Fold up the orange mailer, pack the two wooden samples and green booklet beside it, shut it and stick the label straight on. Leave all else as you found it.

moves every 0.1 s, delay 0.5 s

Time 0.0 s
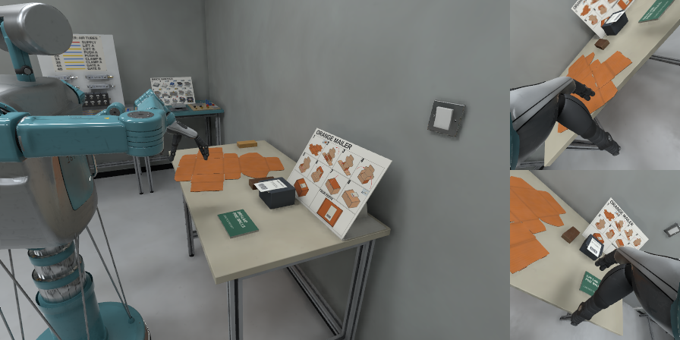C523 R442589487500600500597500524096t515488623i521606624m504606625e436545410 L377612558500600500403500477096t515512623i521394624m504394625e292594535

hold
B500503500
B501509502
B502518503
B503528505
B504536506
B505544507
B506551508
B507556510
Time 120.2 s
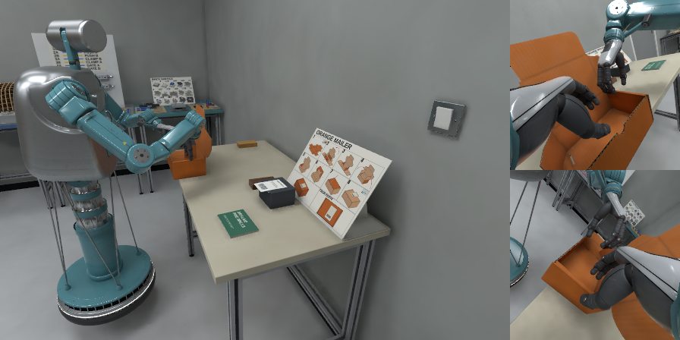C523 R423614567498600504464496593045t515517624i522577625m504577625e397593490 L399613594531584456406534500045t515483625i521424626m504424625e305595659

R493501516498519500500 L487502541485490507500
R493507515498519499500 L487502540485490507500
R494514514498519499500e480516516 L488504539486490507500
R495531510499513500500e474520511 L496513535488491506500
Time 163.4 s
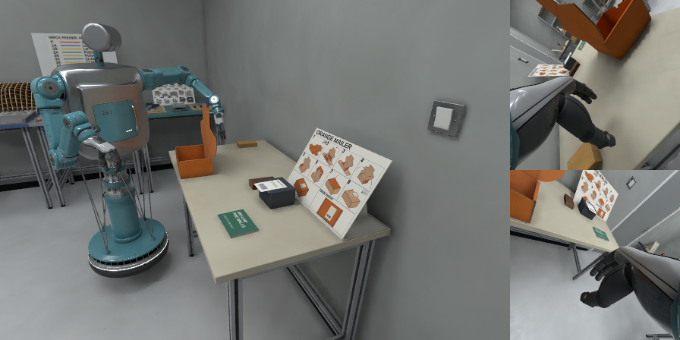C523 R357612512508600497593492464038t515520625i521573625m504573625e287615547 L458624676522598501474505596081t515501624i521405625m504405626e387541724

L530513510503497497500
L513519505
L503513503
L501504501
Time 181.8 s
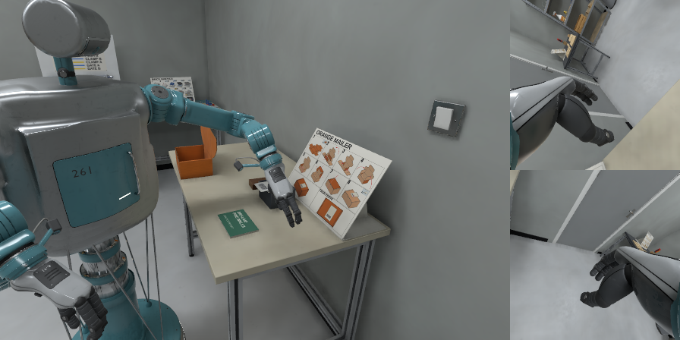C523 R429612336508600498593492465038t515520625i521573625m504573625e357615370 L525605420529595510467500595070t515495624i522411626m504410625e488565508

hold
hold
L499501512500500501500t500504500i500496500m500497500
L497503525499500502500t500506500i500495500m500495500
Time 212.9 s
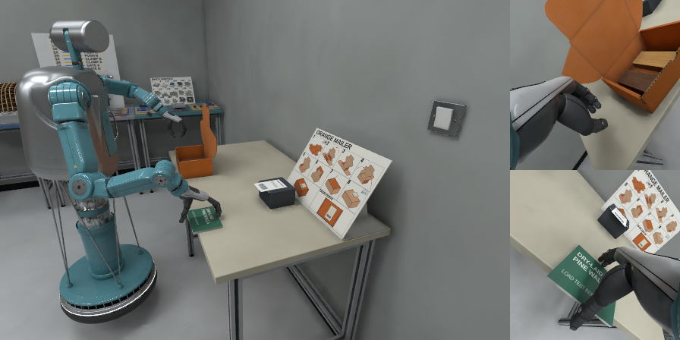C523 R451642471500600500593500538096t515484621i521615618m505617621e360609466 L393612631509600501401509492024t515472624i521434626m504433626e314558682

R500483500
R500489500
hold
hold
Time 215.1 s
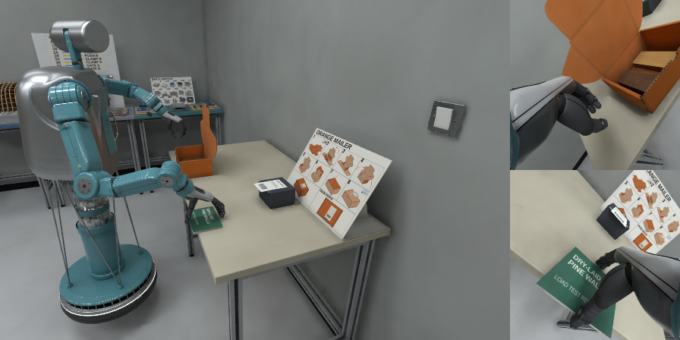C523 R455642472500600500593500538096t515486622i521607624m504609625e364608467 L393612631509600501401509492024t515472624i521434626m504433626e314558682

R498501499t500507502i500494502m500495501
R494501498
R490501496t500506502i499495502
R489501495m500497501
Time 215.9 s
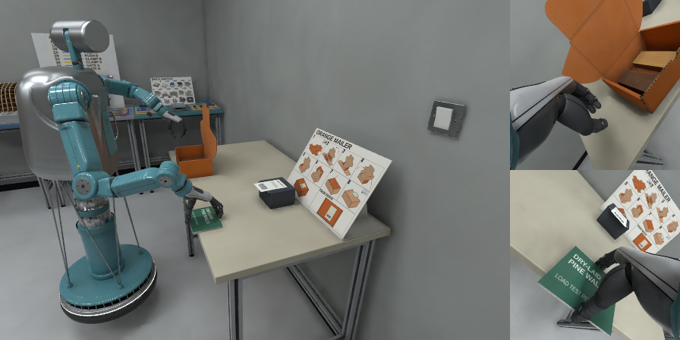C523 R452642471500600500593500538096t515489623i521606624m504606625e362608467 L393612631509600501401509492024t515472624i521434626m504433626e314558682

hold
Rt500504501i500497501m500498500
Rt499500500i501500500m500499500
Rt500499500i500501500m500501500
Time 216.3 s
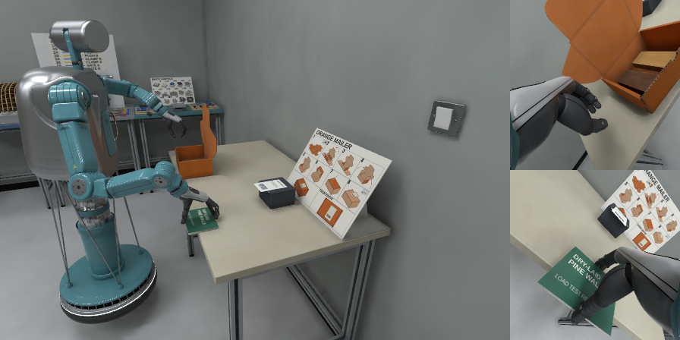C523 R451642470500600500593500538096t515489623i522605624m504606625e360609466 L393612631509600501401509492024t515472624i521434626m504433626e314558682

Rt500499499i500502499m500502499
Rt500498500i500503499m500503499
Rt500497499i500503498m500504498
R500501500t500495498i500504498m500506498
Ri500502498m500505497
Rt501497498i500506497m500502499
Ri500507496m500499500
Rt500500499i500505496m500498501
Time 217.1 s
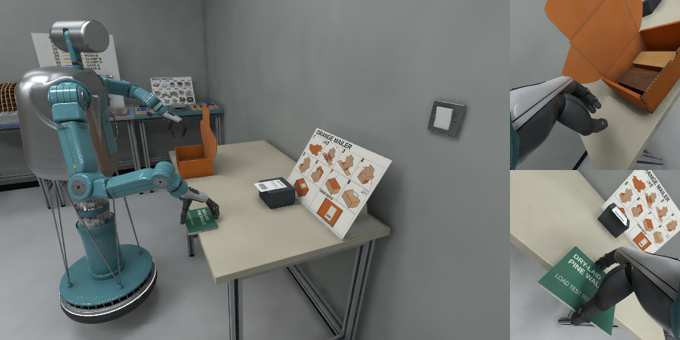C523 R451642470500600500593500538096t515486622i522609623m504609624e360609466 L393612631509600501401509492024t515472624i521434626m504433626e314558682

Rt500501500i500503498
Ri500499499
hold
R500495500
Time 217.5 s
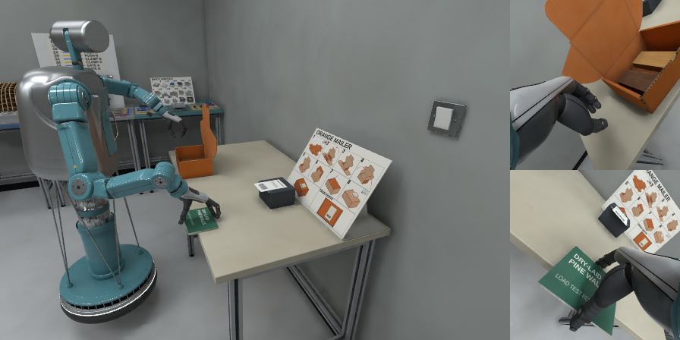C523 R451643470500600500593500538096t515482620i521609623m504613622e360609466 L393612631509600501401509492024t515472624i521434626m504433626e314558682

R500488500
R500482500
R500480500
R500484500
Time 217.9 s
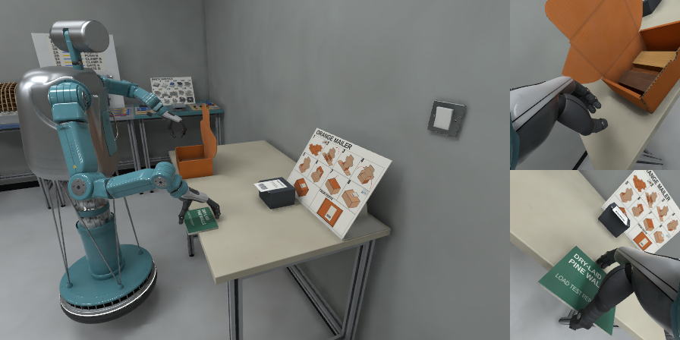C523 R451643470500600500593500538096t515483620i521611621m504611622e360609466 L393612631509600501401509492024t515472624i521434626m504433626e314558682

R500492500
hold
hold
R498496499501500497500t500502501m500498501
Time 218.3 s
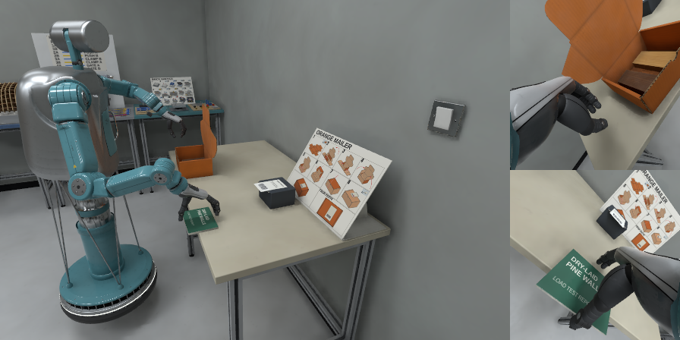C523 R451637470500600500593500538096t515483620i521611621m504611622e361608465 L393612631509600501401509492024t515472624i521434626m504433626e314558682

R496492498503500494500t500508504i500495504m500492503
R492494497505500489500t500511504i500492505m500489503
R488498496507500485500t500511503i500490504m500489502
R486501495507500483500t500508501i500489502m500489500
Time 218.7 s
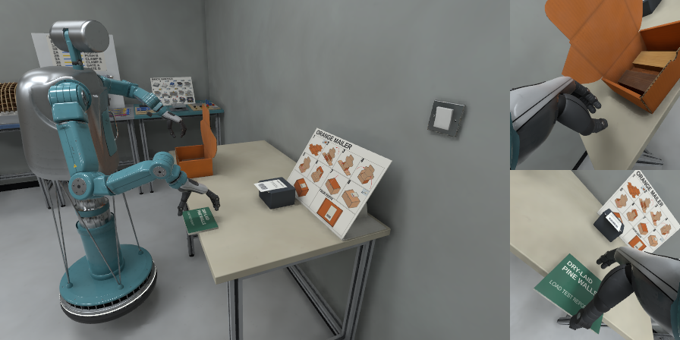C523 R451634470500600500593500538096t515483620i521611621m504611622e362607464 L393612631509600501401509492024t515472624i521434626m504433626e314558682

R486502494507500482500i500489500m500488500
R486503494507500482500t500503500m500488500
R486504494507500482500t500507500i500497498m500488500
R487505495508500482500t500512500i500494499m500488500e469500505
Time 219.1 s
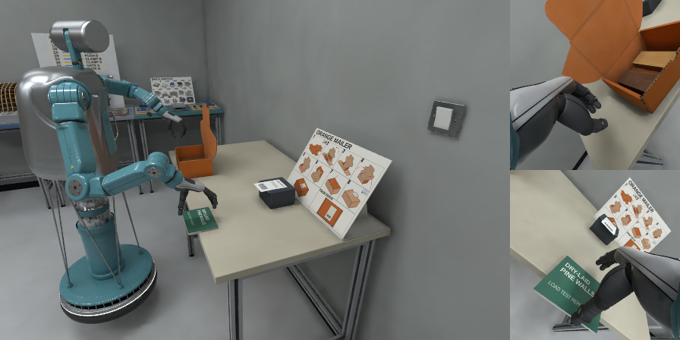C523 R449632470512599505592487538096t515491624i521606624m504602625e353610466 L393612631509600501401509492024t515472624i521434626m504433626e314558682

R487506495508500482500t500511500i500489500m500488500e470496497
R488507494507500482500t500511500i500489500m500488500e474495497
R488508495507500482500t500510500i500488500m500495500e482498502
R489510496508500482500t500510500i500488500m500495500e491501508
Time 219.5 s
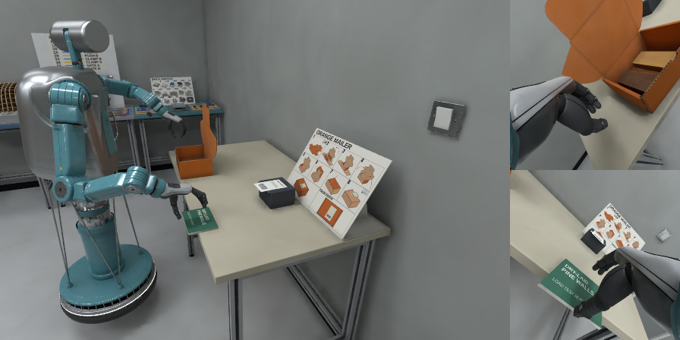C523 R444632468537592515585460535076t515498625i521591626m504588625e339613471 L393612631509600501401509492024t515472624i521434626m504433626e314558682

R490511496508500482500t500510500i500493500m500496500e500505516
R492511496507500482500t500509500i500494500
R492513497507500482500t500502499i500497499
R493515498507500482500t500501500i500498500
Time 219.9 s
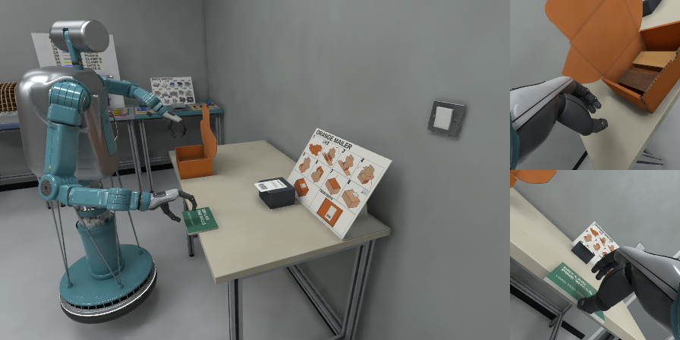C523 R439634466559577524571436530050t515512625i521580626m504573625e329612471 L393612631509600501401509492024t515472624i521434626m504433626e314558682

R494516498507500482500t500501500i500499500
R496514498506500485500t500506499i500497499m500498499
R498511499504500490500t500501500i500499500m500500499
R499506499502500495500t500501500i500501500m500501500
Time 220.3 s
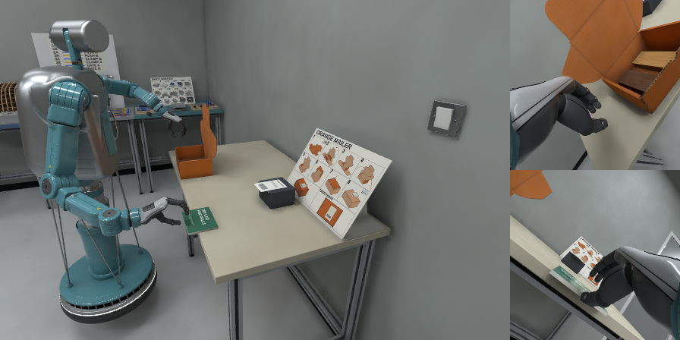C523 R435639464578553533550415520030t515524624i521569625m504568625e331614478 L393612631509600501401509492024t515472624i521434626m504433626e314558682

R500502500
hold
hold
R508500504
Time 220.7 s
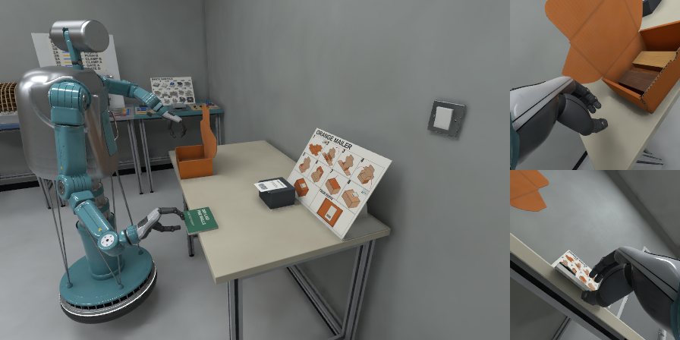C523 R434643463587533536531406512026t515526624i521567625m504567625e341615479 L393612631509600501401509492024t515472624i521434626m504433626e314558682

R515500507
R520500509
R519500508
R512500505
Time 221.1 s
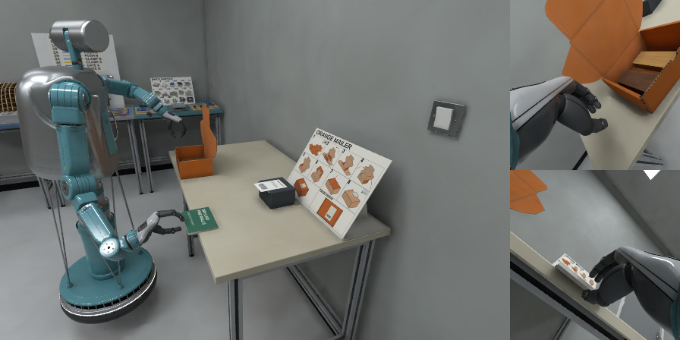C523 R434644464588531536528405511028t515526624i521569625m504568625e342615479 L393612631509600501401509492024t515472624i521434626m504433626e314558682

hold
R500500500
hold
hold
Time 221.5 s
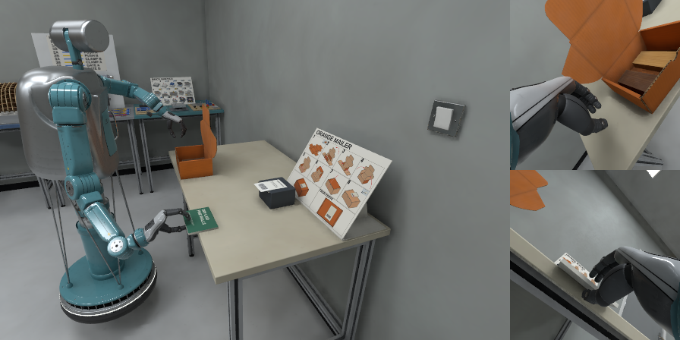C523 R442644467588531536528405511028t515526624i521569625m504568625e347615480 L393612631509600501401509492024t515472624i521434626m504433626e314558682

Rt500504500i500496500m500495500
hold
Rt500504500i500496500m500495500
Rt500504500i500496500m500495500
Ri500496500m500495500
Rt499503500i500496500m500495500
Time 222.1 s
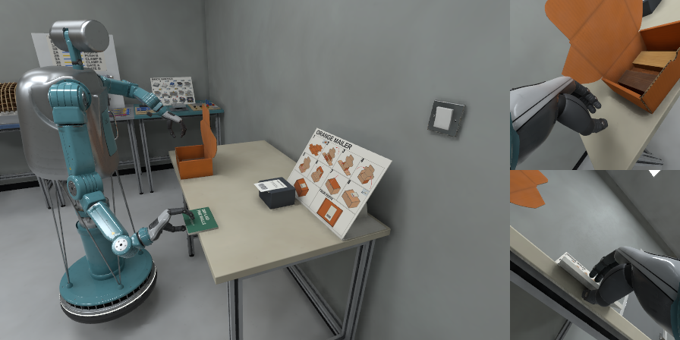C523 R442644467588531536529405511026t516527624i521568625m504568625e348615480 L393612631509600501401509492024t515472624i521434626m504433626e314558682

Rt499504500i500496500m500495500
Rt500504500i500496500m500495500
Rt500504500i500495500m500495500
Rt500499500i500495500m500500499
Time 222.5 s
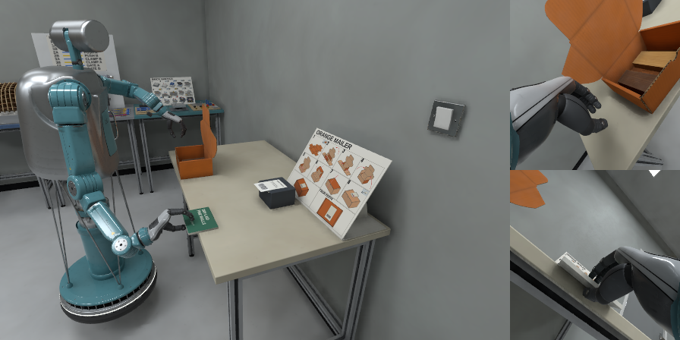C523 R442644467588531536529405511015t516532624i521562625m504561625e348615480 L393612631509600501401509492024t515472624i521434626m504433626e314558682

Rt500499500i500495500m500501499
Rt500505499i500498499m500497499
Rt501513496i499494497m500494498
Rt502519493i499489495m500492497
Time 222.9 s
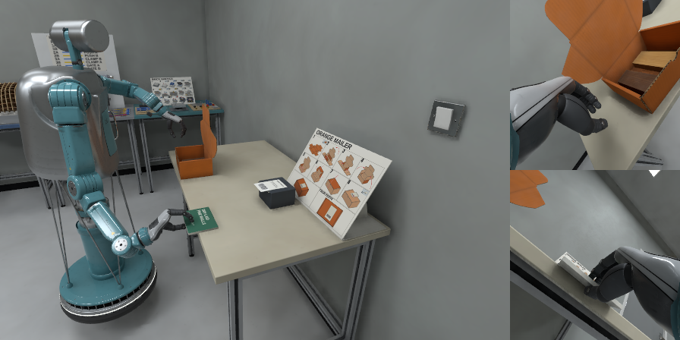C523 R442644467588531536529405511008t515534624i521558625m504556626e348615480 L393612631509600501401509492024t515472624i521434626m504433626e314558682

Rt502520493i499488495m500492497
hold
hold
Rm501492496
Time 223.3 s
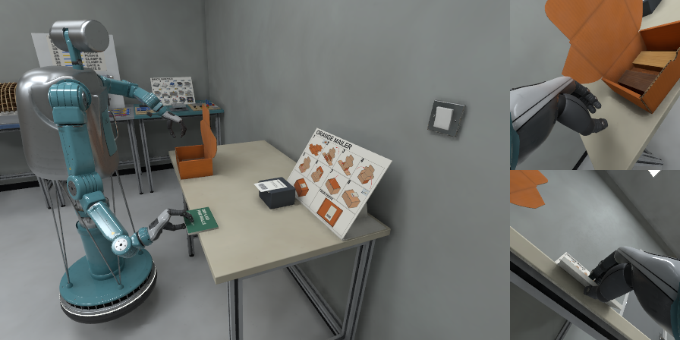C523 R442644467588531536528405511006t515535625i521556626m504556625e348615480 L393612631509600501401509492024t515472624i521434626m504433626e314558682

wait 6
R500491500
R501479500e488503508
R501465503499500501500e481503510
R502455506499500502500e476502509
R504449511499500504500e476500506
R506451514498500504500e477498497
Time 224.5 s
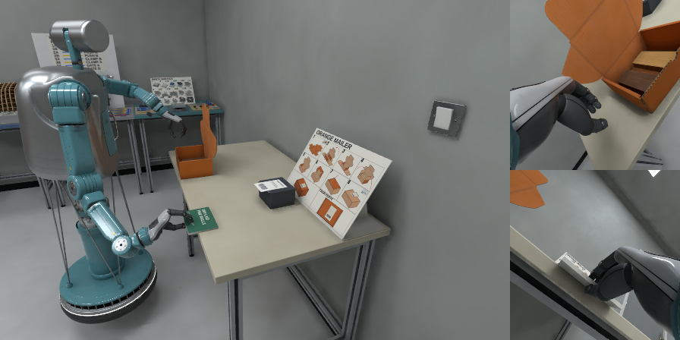C523 R442641467588531536529405511003t515536624i521555625m504555625e347615480 L393612631509600501401509492024t515472624i521434626m504433626e314558682

R505460513498500503500e480496487
R503472510499500502500e485495483
R502485506e492497489
hold
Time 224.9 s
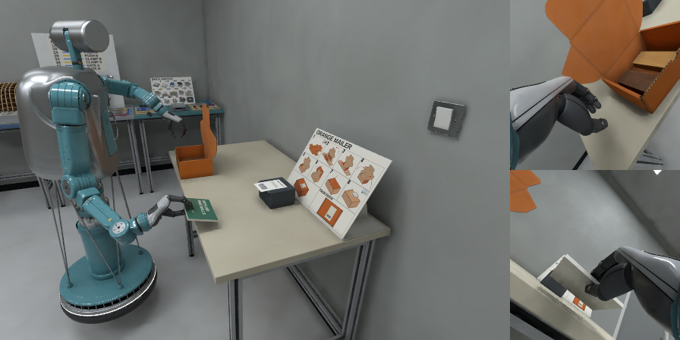C523 R443626469587535536532406513003t515537624i521555625m504555625e338616483 L393612631509600501401509492024t515472624i521434626m504433626e314558682

R500499500
Rt501517493m501491495
hold
hold
